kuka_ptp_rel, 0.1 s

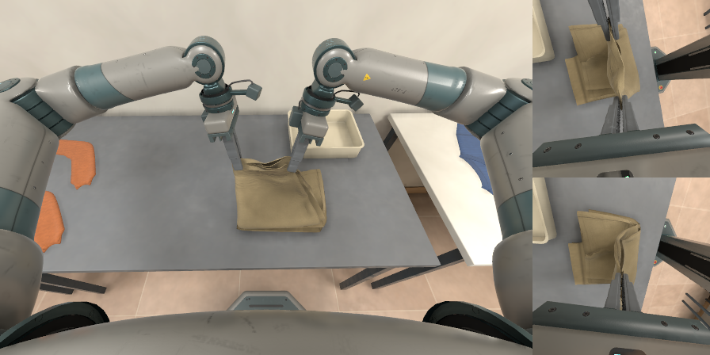R joints 82 33 -79 117 -82 89 -3, 482 -71 1027, -17 20 -97, -98 5 18, 5. L joints 82 32 -78 114 98 -93 -10, 490 76 1024, -18 -15 -97, -98 5 18, 6. Torso joints 756. Base. Head 0 54. Camera 129 0 1470, 58 0 -82, 0 -100 0

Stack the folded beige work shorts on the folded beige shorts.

R: PTP_REL {A1 -0.77, A2 -0.37, A3 -0.28, A4 -1.94, A5 0.33, A6 0.08, A7 -1.52}
R: GRIP(2.8)
L: PTP_REL {A1 -0.69, A2 -0.24, A3 -0.20, A4 -1.89, A5 0.38, A6 -0.15, A7 -1.58}
L: GRIP(5.4)
